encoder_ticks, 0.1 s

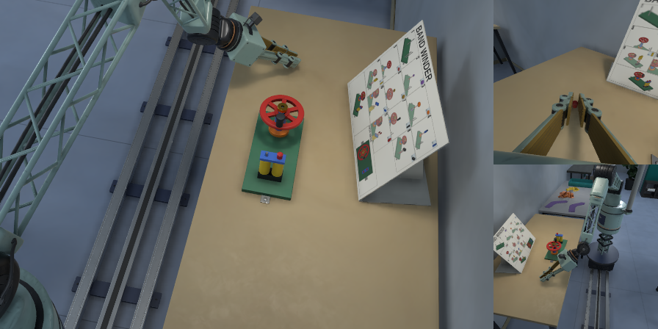R joints -39 66 82 -107 38 -37, 998 538 40, 81 -9 -57, -12 -99 -1, 14. Torso joints 156. Base. Camera 194 -571 1331, 31 50 -80, 89 -45 7
1600,2797,2986,827,2482,1623,14,156,0,0,2048

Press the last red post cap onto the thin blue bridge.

1602,2760,3034,827,2486,1631,1,157,0,0,2048
